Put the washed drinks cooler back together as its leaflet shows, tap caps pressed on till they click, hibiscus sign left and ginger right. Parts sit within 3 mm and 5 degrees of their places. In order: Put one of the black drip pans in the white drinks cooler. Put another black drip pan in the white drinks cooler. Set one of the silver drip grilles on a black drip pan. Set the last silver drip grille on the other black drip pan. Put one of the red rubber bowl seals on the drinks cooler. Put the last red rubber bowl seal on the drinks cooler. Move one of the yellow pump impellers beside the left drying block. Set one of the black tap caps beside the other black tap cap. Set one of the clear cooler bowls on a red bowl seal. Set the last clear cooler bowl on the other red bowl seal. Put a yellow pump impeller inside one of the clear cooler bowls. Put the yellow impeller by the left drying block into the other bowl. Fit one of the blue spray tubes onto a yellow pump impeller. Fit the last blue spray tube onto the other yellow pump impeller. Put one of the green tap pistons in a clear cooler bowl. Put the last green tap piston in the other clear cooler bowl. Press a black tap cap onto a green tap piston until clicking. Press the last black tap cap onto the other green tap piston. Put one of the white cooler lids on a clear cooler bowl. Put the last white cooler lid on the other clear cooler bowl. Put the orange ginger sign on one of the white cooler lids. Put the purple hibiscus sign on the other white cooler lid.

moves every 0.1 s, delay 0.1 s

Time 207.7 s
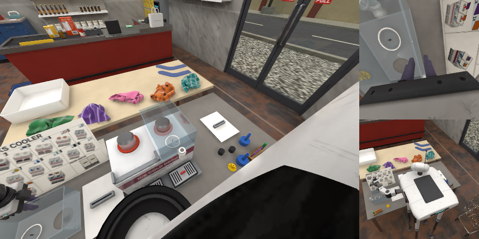C548 R340665268500600500448500586024e409589213

hold
R500500500500500500476
hold
hold
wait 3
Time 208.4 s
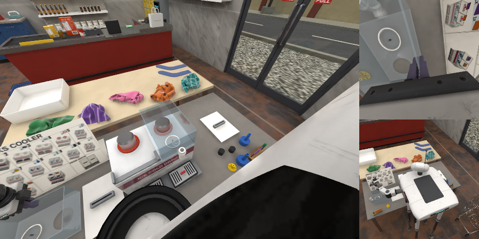C548 R340665268500600500448500586004e409589213

R501494500
R501482500500498501500e501495495
R502465500500495501500
R504449501499491499500
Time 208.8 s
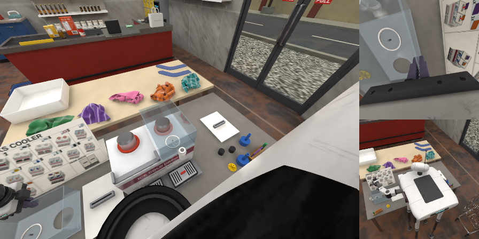C548 R340663268499600501447499585004e410589211

R506442502499488499500
R509441504499486499500
R513443506499485499500
R518444507499483499500
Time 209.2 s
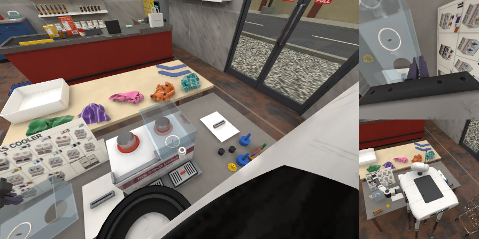C548 R343638269499600501432499573004e410575208

R522446509499482499500
R527449511499482499500
R531454514499482499500
R534459515499481499500
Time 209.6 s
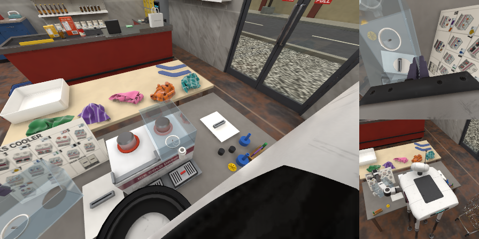C548 R350619273499600501416499555004e412567206

R536463515499481499500
R538465516499481498500
R540468517499481498500
R541469517500481498500e503483503
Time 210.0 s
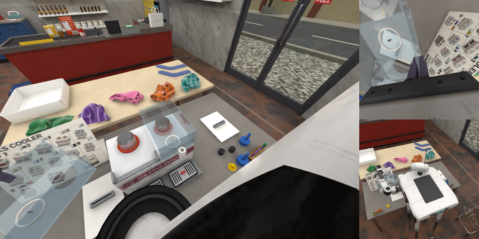C548 R364604279498600501404498529004e414558204

R542471518500481498500e503484503
R544473519500481498500e504480505
R546476520499481498500
R548478521500481498500
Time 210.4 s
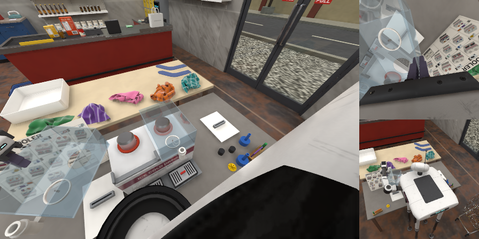C548 R384591288498600500400498496004e417547205

R551481522500482498500
R553484523500483498500e499487513
R553489523500484498500e494495516
R551495523501485498500e493497517
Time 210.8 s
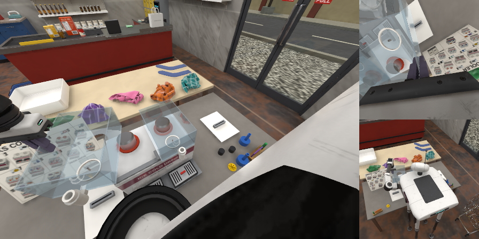C548 R402584296498600499404498472004e418541208

R545504520501487498500e489506518
R536514516501490498500e488512516
R524523510501493497500
R514527506501495497500
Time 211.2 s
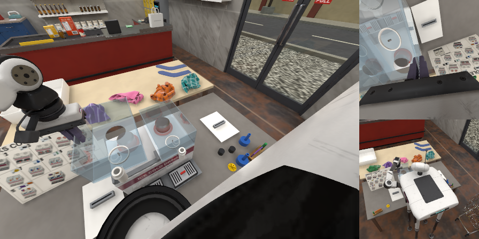C548 R421588304498600499412498453004e413543216

R507521503501496497500
R503509501
hold
hold
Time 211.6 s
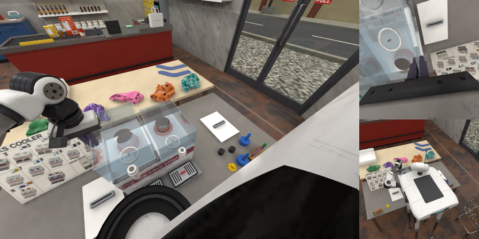C548 R423596305499600499414499448004e413545217

R500498500
R501502500501500498500
R502508501501500497500
R502510501501500496500
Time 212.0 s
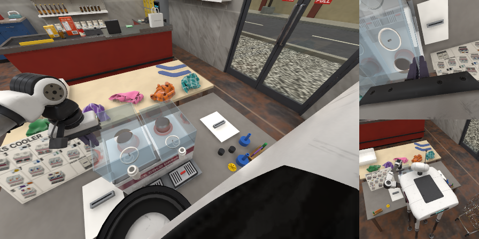C548 R423597305500600500414499448004e413545216

R502508501
R501510500
R501515499
R501520499
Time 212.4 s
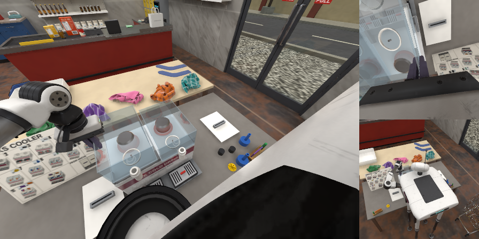C548 R424603306501600500414501448004e411548216

R501522500
R500518500
R500511500
R501505500
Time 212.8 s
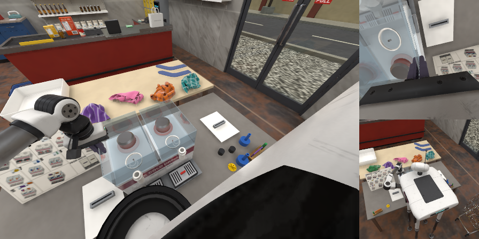C548 R424611306501600500414501448004e410552216

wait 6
R501499500
hold
hold
R501500501500500500526
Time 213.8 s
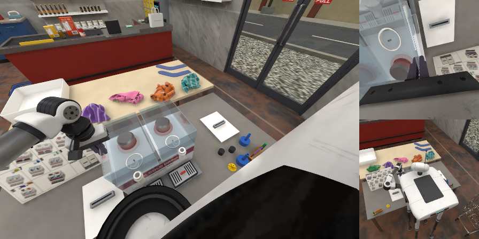C548 R424612306502600499414501448004e410552216

hold
hold
R501501500
hold
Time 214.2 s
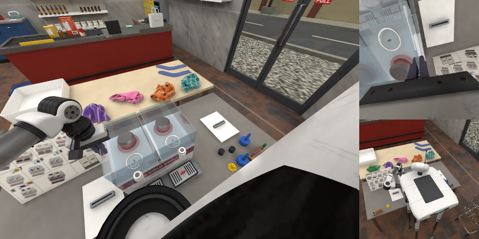C548 R424612306501600499414501449004e410552217

hold
hold
hold
R500494500
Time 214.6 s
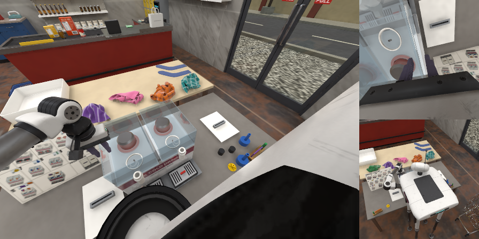C548 R424612306502600499414501448030e410552217

R500484500
R500473500500501500500
R501466500
R505462501500503500500
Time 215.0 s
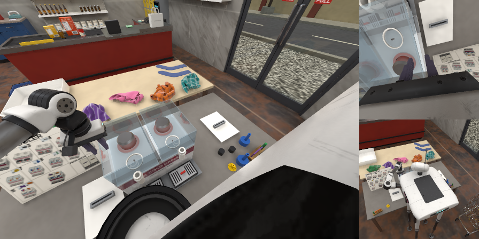C548 R424604306502600499414501449030e411550217

R512460501500506500500
R523465502500509500500
R536474503500512500500
R549486504500514500500
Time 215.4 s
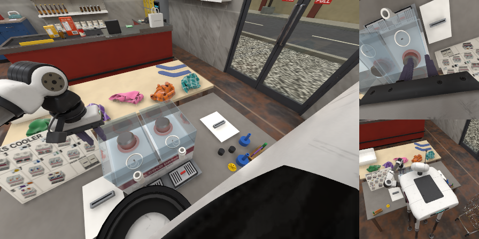C548 R431589306501600500409501458030e413543218

R559496504499516500500
R564502504499519500500e490502538
R566503504500521499500e488508548
R565504505500523499500e493502553
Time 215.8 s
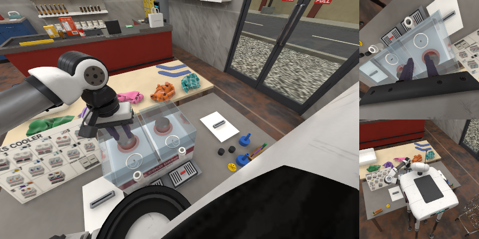C548 R455587308500600499402500482030e411539229

R565506505500524499500e498499561
R566507504500524499500e502504571
R566509504500525499500e510502576
R565511505500526499500e517508583
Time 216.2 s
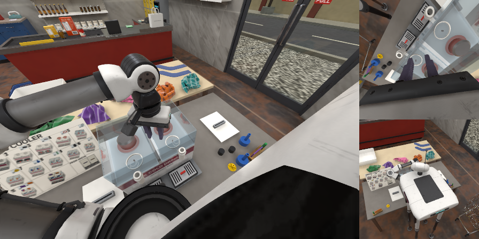C548 R482589310500600499401500516030e410540254

R565513505500527499500e526506582
R565515505500528499500e535512583
R564517505500528499500e543514579
R564519505500527499500e550511571
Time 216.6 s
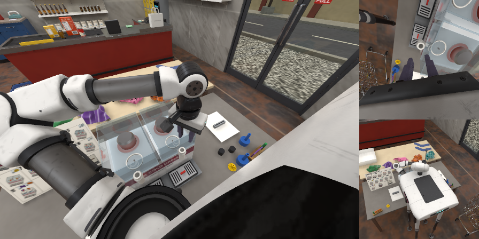C548 R509594313500600499415501553030e420542288

R563520505500527499500e556505560
R563522505501527499500e559506552
R562523505501527499500
R561525505500527499500
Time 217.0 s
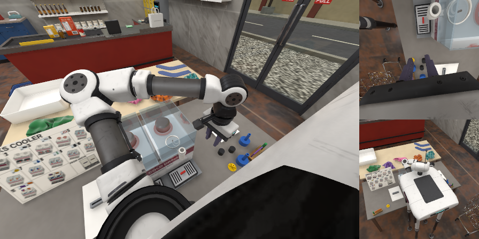C548 R535603315500600499441501581030e442545315

R561526506500526499500
R559528506501525499500
R554530505501523499500
R547535504500521499500
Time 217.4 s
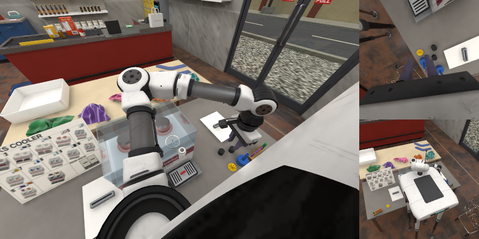C548 R560614316499600499475501597030e468550329

R540542504500519499500
R533550504501518499500
R526556504501518499500
R519559503500517499500
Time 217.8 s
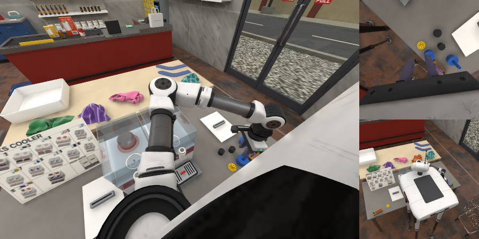C548 R576632317499600499502501600030e486560335

R512560503500515499500
R506553502500512499500
R503541502501508499500
R501525501501505499500
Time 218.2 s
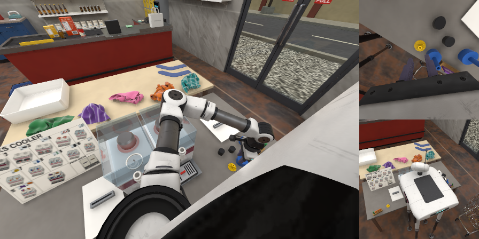C548 R581657318499600499522501597030e495575336

R500511501
hold
hold
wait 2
Re506484499
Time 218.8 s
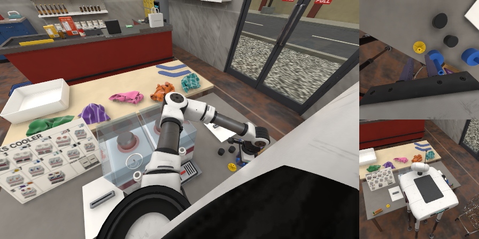C548 R581660318500600499524501597030e495576336

Re510472498
Re511469497
Re509477497
hold
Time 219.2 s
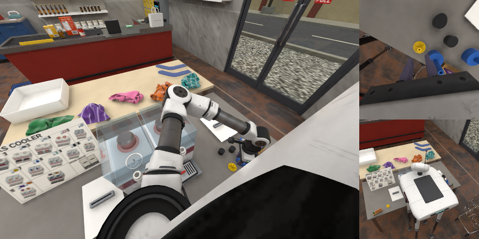C548 R581659318500600500524500597030e499565335

hold
hold
R500512502
R501524503
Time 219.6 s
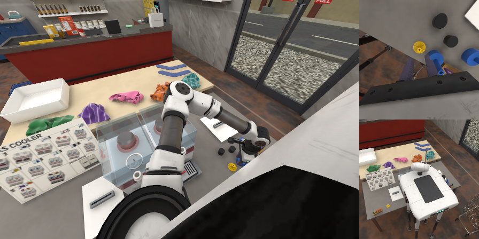C548 R581659318500600499524501597030e499564335

R501531502
R501528500
R499518499
R500506500
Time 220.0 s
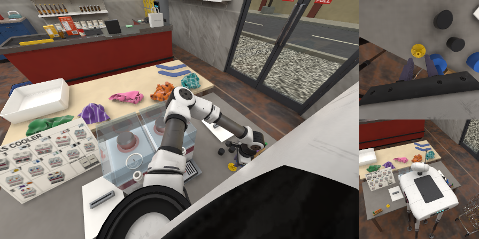C548 R581670319500600499524501597030e501571336

hold
hold
R500509499501500500500
R499518498
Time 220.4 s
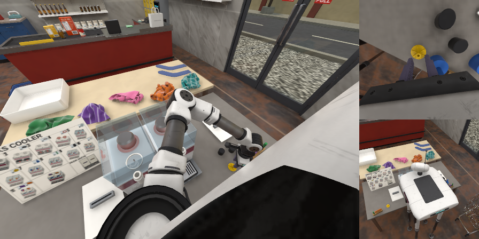C548 R581672319500600500524500597030e501572336

R499522499
R500519500
R500512500
hold
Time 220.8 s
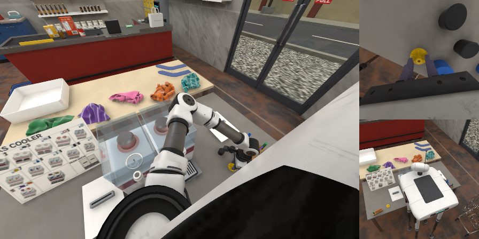C548 R581681318500600500524500597030e503577335

hold
hold
hold
R500500500500500500470
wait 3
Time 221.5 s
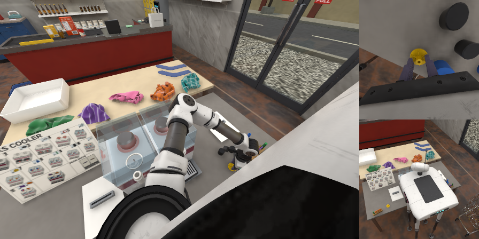C548 R581681318500600500524500597024e503577336

hold
hold
R500498500
R500488500500501500500
R499475500500502500500
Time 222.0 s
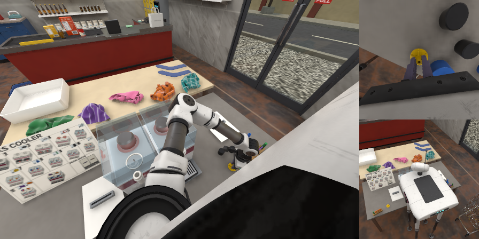C548 R581680318500600500524500597015e503577336

R498458500500503500500
R497446500500505500500
R495438500500507500500
R491435501500508501500
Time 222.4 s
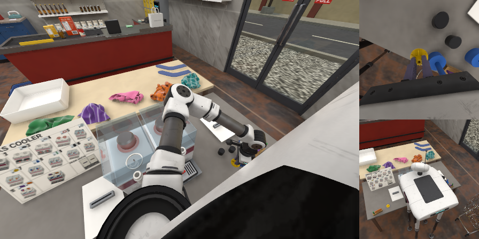C548 R580661319501600501530499595015e499567335

R488434501500509501500
R485434501500510501500
R479436502499511501500e468471491
R474439503499512501500e462485493
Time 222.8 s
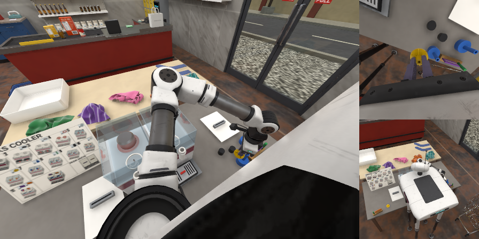C548 R574634319500600501543499590015e489552333

R468444505499512501500e458491492
R463448506500511501500e456502493
R457452506500512501500e452503490
R451456507500512501500e449500485
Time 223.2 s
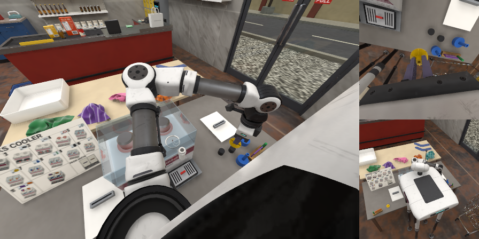C548 R560610321501600501557499582015e472547329

R446460508499512501500
R444463509499512501500
R441468510499511501500e447496469
R439472510500511501500e448499465
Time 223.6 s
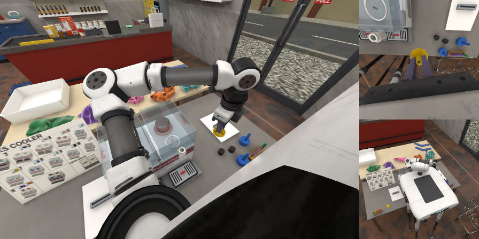C548 R538594324501600500571499571015e451547321

R437477510500511501500e450507464
R436482510499510501500e452502457
R437489510499508501500e456500454
R442497509499507501500e462502456
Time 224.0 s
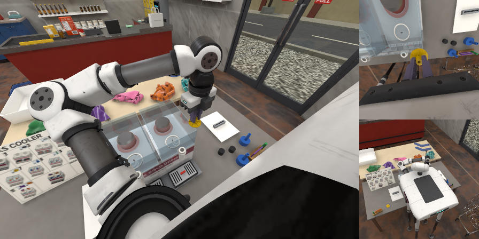C548 R512585328501600500580499559015e430548305

R454509507500506500500e472501461
R466521506500505500500e479503469
R480536504
R490549502500503500500
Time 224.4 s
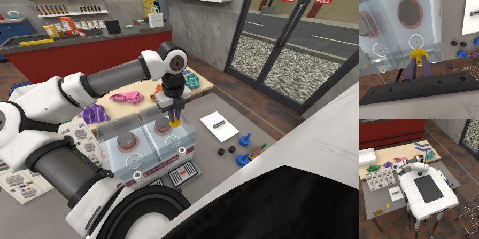C548 R494590331501600500585499553015e417549288

R495557501
R498557500
R500547499
R500534500
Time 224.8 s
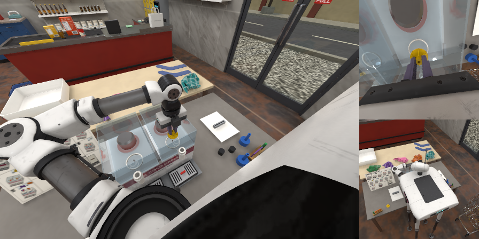C548 R492613331500600500586500551015e414560287

R500518500
hold
hold
hold
hold
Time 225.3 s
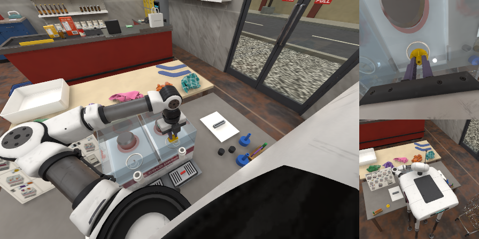C548 R492620331500600500586500551015e413564288

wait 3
R499501500
R498503500
R497505500
R497505500500499500500
R498506500
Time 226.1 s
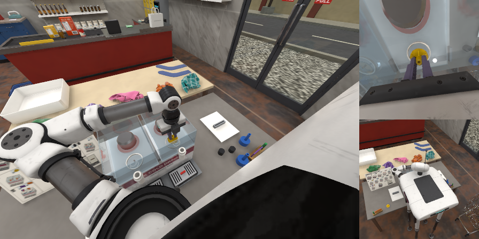C548 R491621331500600500586500551015e412565287

R499507500
R500509500
R500510500
R500511500
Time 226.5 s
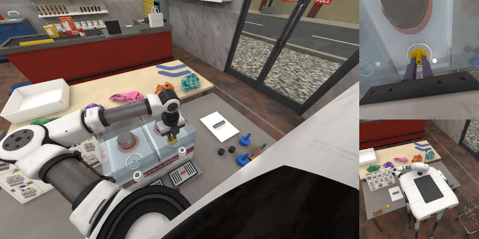C548 R491624331500600500585500552015e412566287

R500509500
R500505500
hold
hold
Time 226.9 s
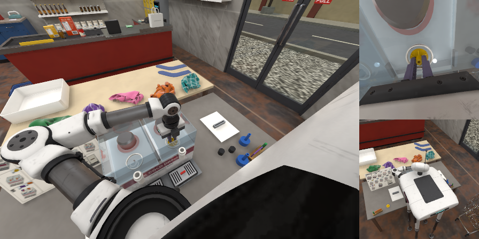C548 R491628331500600500585500552015e412568287

R500501500499500500515
hold
hold
hold
hold
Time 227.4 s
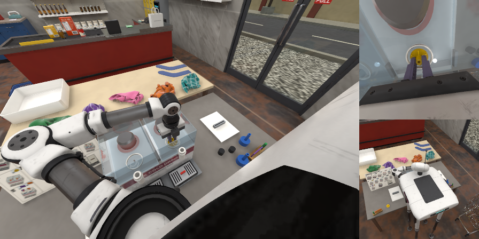C548 R491628331500600500585500552018e412568287

hold
R500494500
R500485500
R500475500
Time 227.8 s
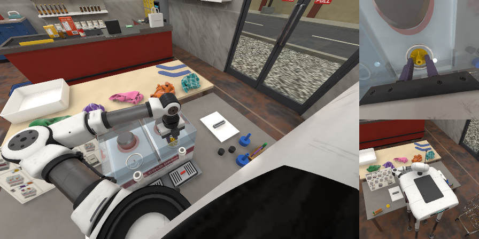C548 R491627331500600499586500552030e412568287

R500469500
R500462501
R500454501
R500453499
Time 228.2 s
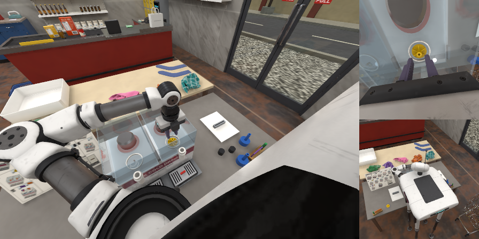C548 R491614331500600500585500552030e413561287

R498459498
R491468495500498500500
R481477490500497500500
R470485482500496500500
